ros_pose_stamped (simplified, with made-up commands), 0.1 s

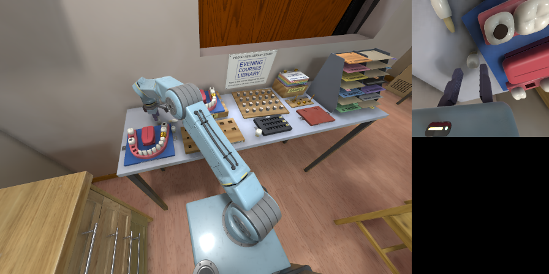R 656 301 980, 0 -1 -100, -97 26 0, 33. Base. Head -14 51. Camera 14 166 1534, 61 -16 -78, -25 -97 0
pose: {position: {x: 0.6561, y: 0.3008, z: 0.9798}, orientation: {x: 0.608, y: -0.794, z: 0.002, w: 0.002}}
gripper: {position: 0.0330}
base: {forward: 0.0000, left: 0.0000, turn_left: 0.000}
head: {pan: -0.251, tilt: 0.890}

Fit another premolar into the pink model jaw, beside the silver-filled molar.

pose: {position: {x: 0.6563, y: 0.3008, z: 0.9718}, orientation: {x: 0.605, y: -0.796, z: -0.001, w: 0.005}}
